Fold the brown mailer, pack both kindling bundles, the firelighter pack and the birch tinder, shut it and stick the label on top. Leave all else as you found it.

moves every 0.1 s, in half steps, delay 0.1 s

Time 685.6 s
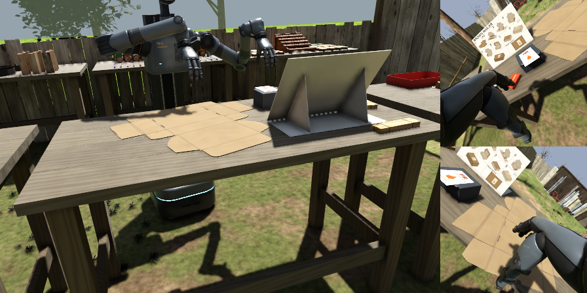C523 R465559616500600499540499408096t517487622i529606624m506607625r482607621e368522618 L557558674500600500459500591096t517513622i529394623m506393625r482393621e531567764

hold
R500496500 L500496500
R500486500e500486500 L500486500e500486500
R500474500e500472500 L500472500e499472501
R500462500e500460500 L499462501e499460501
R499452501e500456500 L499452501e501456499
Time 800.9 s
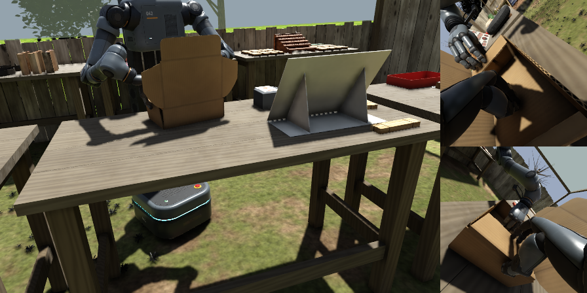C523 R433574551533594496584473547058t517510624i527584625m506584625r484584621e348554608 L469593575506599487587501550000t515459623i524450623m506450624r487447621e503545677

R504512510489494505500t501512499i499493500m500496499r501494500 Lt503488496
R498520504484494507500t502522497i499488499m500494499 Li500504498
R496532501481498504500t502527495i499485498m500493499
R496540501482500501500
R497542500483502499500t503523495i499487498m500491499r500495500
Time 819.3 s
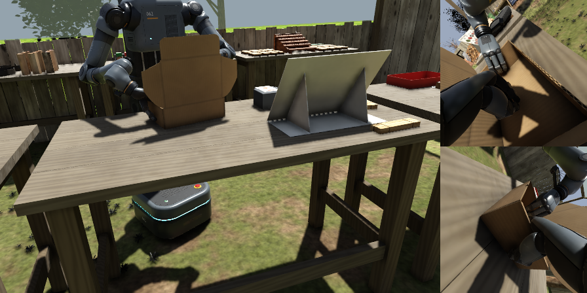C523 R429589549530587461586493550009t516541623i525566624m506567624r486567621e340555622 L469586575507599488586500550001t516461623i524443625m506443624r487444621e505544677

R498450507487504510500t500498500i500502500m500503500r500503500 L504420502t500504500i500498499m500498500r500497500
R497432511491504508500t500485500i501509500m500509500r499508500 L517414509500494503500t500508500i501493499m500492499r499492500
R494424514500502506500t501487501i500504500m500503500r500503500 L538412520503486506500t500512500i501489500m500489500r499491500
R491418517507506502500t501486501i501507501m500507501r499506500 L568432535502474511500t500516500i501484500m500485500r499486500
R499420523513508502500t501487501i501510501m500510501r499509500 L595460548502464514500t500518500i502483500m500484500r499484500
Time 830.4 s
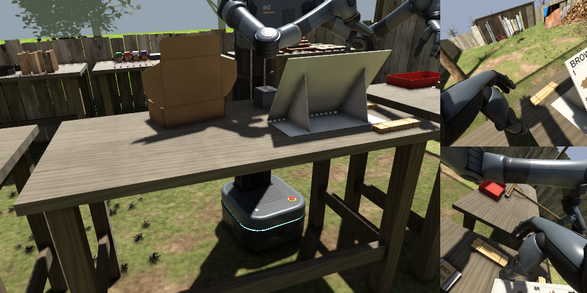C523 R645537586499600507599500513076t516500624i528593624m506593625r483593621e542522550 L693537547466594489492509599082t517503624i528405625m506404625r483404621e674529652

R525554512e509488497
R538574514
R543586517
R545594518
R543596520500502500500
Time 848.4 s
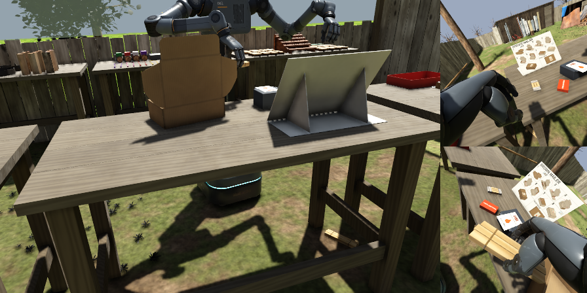C523 R513551629496599514574513434043t516515624i526575625m506575625r485575621e414505673 L645532690471593477472515595030t517476623i526430624m506430624r485430621e612525797

R405520411499516501500
R405518411499516501500i499486497r499498500e478474512
R406520412500516500500e487476504
R406518412500516500500e494484500
R404518412499516501500
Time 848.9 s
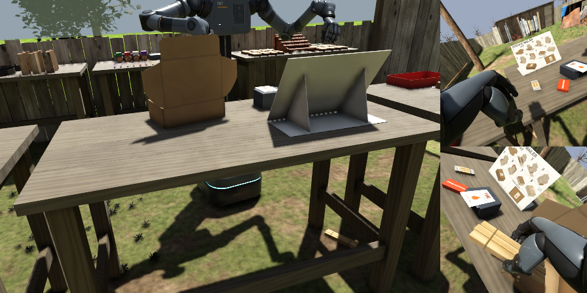C523 R487556604497599515563513423043t516515624i526575625m506575625r485575621e407498677 L645532690471593477472515595030t517476623i526430624m506430624r485430621e612525797

R406518412499516501500
R406522412499516501500
R408528417499514501500
R413544425501514501500
R439576459
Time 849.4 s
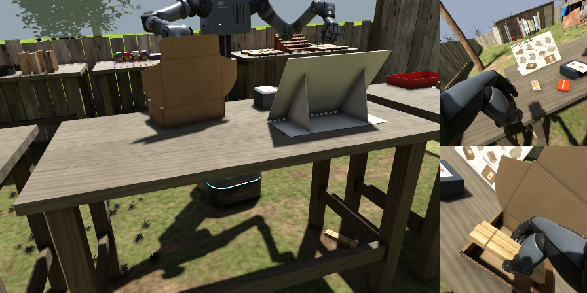C523 R461563580499599515551513415043t516515624i526575625m506575625r485575621e410499675 L645532690472593477472515595030t517476623i526430624m506430624r485430621e612525797

R468604492499504501500
R487604507
R498586507
R504556504
R501532501
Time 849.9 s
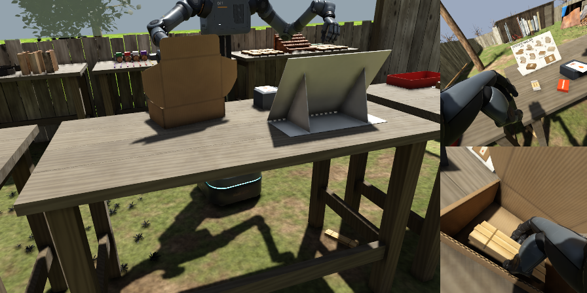C523 R454587578500599516548514414043t516515624i526575625m506575625r485575621e417510673 L645532690472593477472515595030t517476623i526430624m506430624r485430621e612525797

R501520501
R501510501
R500504500
hold
hold
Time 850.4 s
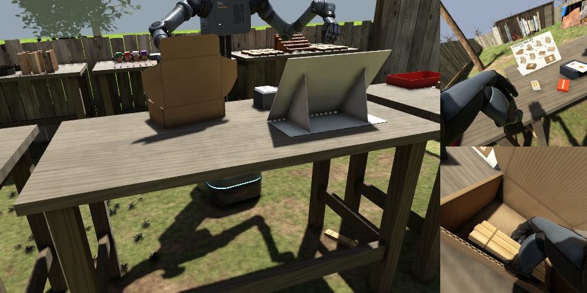C523 R454590578499599515548513413043t516515624i526574624m506575625r485575621e419512673 L645532690471593477472515595030t517476623i526430624m506430624r485430621e612525797

Rt503519497i500489498m500494499r499498500 L499512531502504496500
Rt501506500i500496500m500498500r500499500 L497524566502508490500
Rt499500500i500501500m500501500r500501500 L494530593500510486500
Rt500499500i500502500m500502500r500502500 L494532602502512484500
Rt500499500i500502500m500503500r500503500e504512504 L497522566
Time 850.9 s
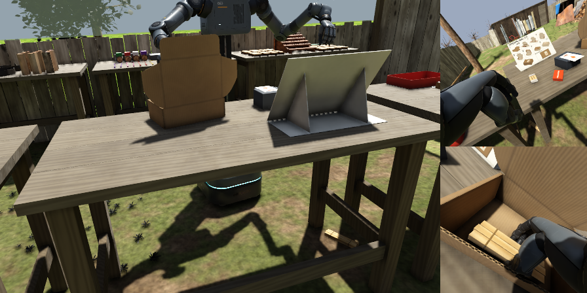C523 R454590577499599515548513413046t516513624i526575625m506575625r485575621e419512673 L644537706478595479479517596030t517476623i526430624m506430624r485430621e605526806

Rt500498500i500503500m500504500r500503500e511528512 L499508523
Rt500495499i501505500m500508500r499506500e517538515
Ri500505500m500509500e521540513 L500502497501500499500
Rt501497500m500509501e524540513
Ri500503500m500508501e528538512
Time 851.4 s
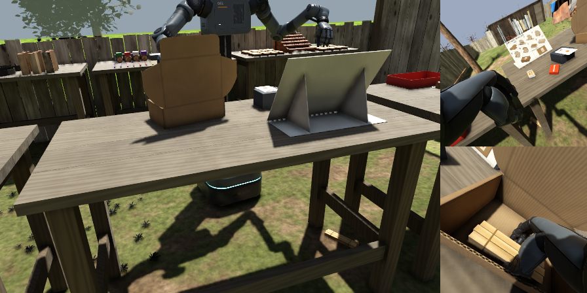C523 R455590577499599515548513413053t516510623i527581625m506580624r484582621e423520675 L644539711480596480482516597030t517476623i526430624m506430624r485430621e600527812

Ri500501500m500507501e532536511 L499500501
R500492500 L499512534502504496500
R500478500 L498530582503510489500
R500452500m500502501 L495538612502512484500
R499430501t500502500m500497500 L492538620502514482500
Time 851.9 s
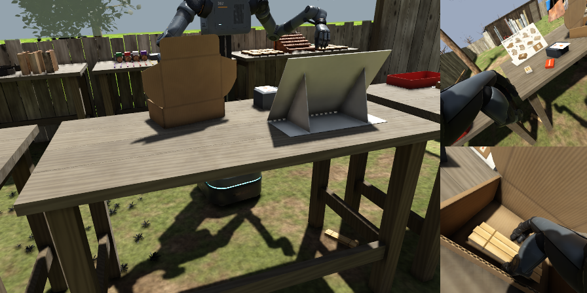C523 R455587577499599515548514413060t517509624i527582625m506587625r484582621e427526678 L644544723485597482487516598030t517476623i526430624m506430624r485430621e594527817

R501410499m500496500 L492538617503514483500
R507396496500498497500m500496500 L495540612505514485500
R505426526499492490500m500498500e470496523 L496536597503512486500
R495474571493488484500 L496528581503510489500
R475478590488490487500 L497516552502506493500
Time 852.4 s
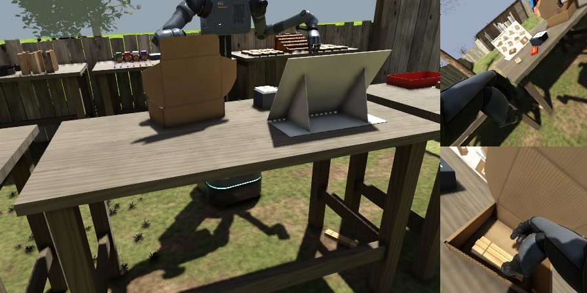C523 R456566581503599514552510415056t517511624i527582625m506583625r484582621e420522679 L643554753498599485501515599030t517476623i526430624m506430624r485430621e574524829

R457440579485496492500 L498504521
R448414568483500497500
R450412561484502501500
R453460552490502501500
R459526547499500499500
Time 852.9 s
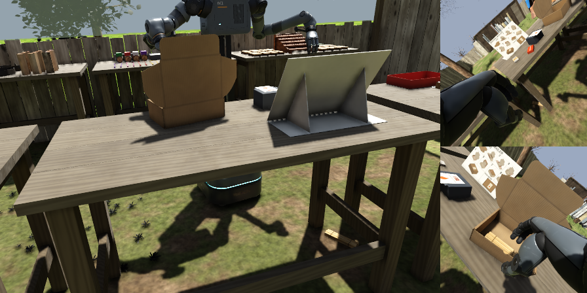C523 R444549601507600498554495416055t517511624i527582625m506583625r484582621e404522704 L643555757500599485503515599030t517476623i526430624m506430624r485430621e570524830

R467574550500498494500
R480592560496494490500
R488590577488492487500
R490582594482490484500
R490572600479490484500
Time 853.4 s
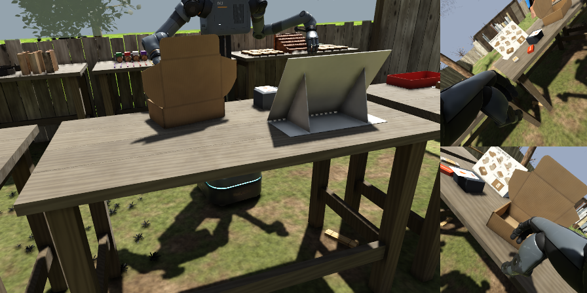C523 R438570618515598492557485419055t517511624i527582625m506583625r484582621e404528725 L643555757500599486503514599030t517476623i526430624m506430624r485430621e570524830

R490568600476490484500
R490570600476490484500e544508605
R490568597478488485500e550510588
R493560586481490485500
R494548569483492488500
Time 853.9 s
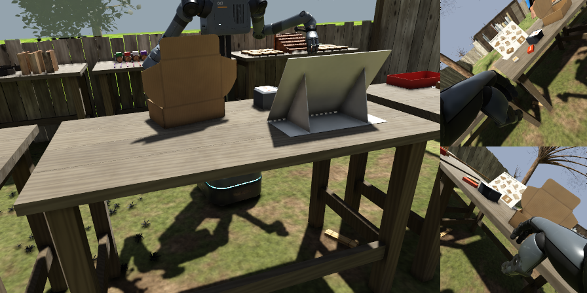C523 R436588644531591474560460431055t517511624i527582625m506583625r484582621e414531755 L643555757500599485503515599030t517476623i526430624m506430624r485430621e570524830

R497530541490494493500
R498512516
hold
hold
hold
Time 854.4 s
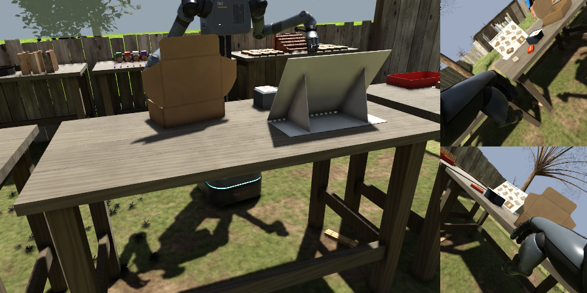C523 R436593652536588469560453436055t517511624i527582625m506583625r484582621e420533761 L643555757500599486503514599030t517476623i526430624m506430624r485430621e570524830

R501502501 L500502500
R500506500e500506500 L500508500e499506499
R501514499e499514499 L500514500e500514500
R501520499e499520501 L500520500e500522500
R500526500e499526501 L500526500e500528500
R499532501e500532500 L500532500e500534500
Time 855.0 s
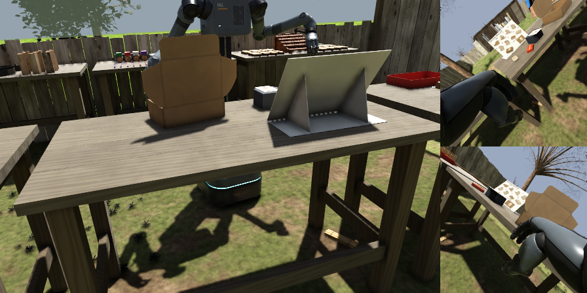C523 R436596652536588469560453436055t517511624i527582625m506583625r484582621e420535761 L643558757500599486503514599030t517476623i526430624m506430624r485430621e570527830

R500538500e500538500 L500538500e500538500
R500544500e501542499 L500544500e500542500
R500548500e503544497 L500548500e499542499
R500548500e503544497 L500548500e499542499
R500542500e500542500 L500542500e500540500
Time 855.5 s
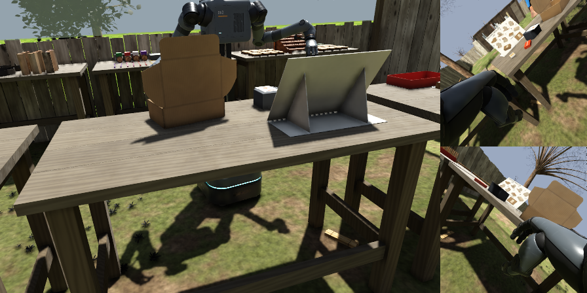C523 R436607652536588469560453436055t517511624i527582625m506583625r484582621e420546761 L643569757500599486503514599030t517476623i526430624m506430624r485430621e570537830

R500542500e500542500 L500540500e500542500
R500540500e500540500 L500540500e500540500
R500540500e500540500 L500540500e500540500
R500540500e500540500 L500540500e500540500
R500538500e499540501 L500538500e500540500
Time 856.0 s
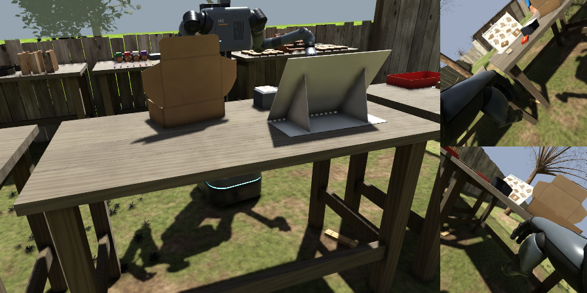C523 R436619652536588469560453436055t517511624i527582625m506583625r484582621e420557761 L643581757500599485503515599030t517476623i526430624m506430624r485430621e570548830

R500540500e500540500 L500540500e500540500
R500540500e500540500 L500540500e500540500
R500538500e500538500 L500538500e500538500
R500536500e499538501 L500536500e500538500
R500542500e500540500 L500540500e500540500
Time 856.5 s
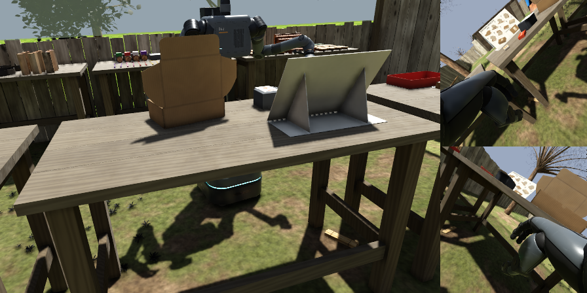C523 R436630652536588469560453436055t517511624i527582625m506583625r484582621e420568761 L643592757500599486503514599030t517476623i526430624m506430624r485430621e570559830

R500542500e500542500 L500542500e500540500
R500540500e500540500 L500540500e500540500
R500538500e500540500 L500538500e500540500
R500538500e500540500 L500538500e500540500
R500538500e500540500 L500540500e500540500
